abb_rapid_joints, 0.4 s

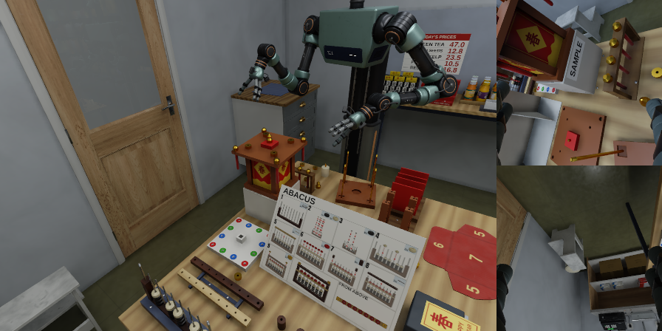R joints 16 0 125 0 -107 -90, 542 -239 378, 56 0 -83, 0 100 0, 126, tips 0 -75 146, 12 74 147, -12 74 147. L joints -35 30 132 23 -35 33, 429 242 261, 80 -27 -53, -60 -36 -72, 126, tips 0 75 145, 12 -74 147, -12 -74 147. Torso joints 935. Base. Camera 1302 937 795, -45 -73 -52, -82 56 -8
T_ROB_R: MoveAbsJ [16.1,0.5,125.3,0.4,-106.9,-89.7], vmax, fine, tool0;
T_ROB_R: g_MoveTo 126.1;
T_ROB_R: Set_thumb [0.0,-74.9,145.6];
T_ROB_R: Set_index [11.5,73.7,146.7];
T_ROB_R: Set_middle [-11.5,73.7,146.7];
T_ROB_L: MoveAbsJ [-34.6,29.7,131.6,23.0,-35.0,33.4], vmax, fine, tool0;
T_ROB_L: g_MoveTo 126.1;
T_ROB_L: Set_thumb [0.0,75.1,145.4];
T_ROB_L: Set_index [11.5,-74.1,146.5];
T_ROB_L: Set_middle [-11.5,-74.0,146.6];
Set_torso [934.6];
Set_base [0.0,0.0,0.0];

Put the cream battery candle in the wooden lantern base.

T_ROB_R: MoveAbsJ [16.1,0.5,125.2,0.4,-106.9,-89.7], vmax, fine, tool0;
T_ROB_R: Set_index [11.5,73.6,146.8];
T_ROB_R: Set_middle [-11.5,73.6,146.8];
T_ROB_L: MoveAbsJ [-36.2,21.7,133.0,34.7,-46.4,43.0], vmax, fine, tool0;
Set_base [0.0,0.1,0.0];
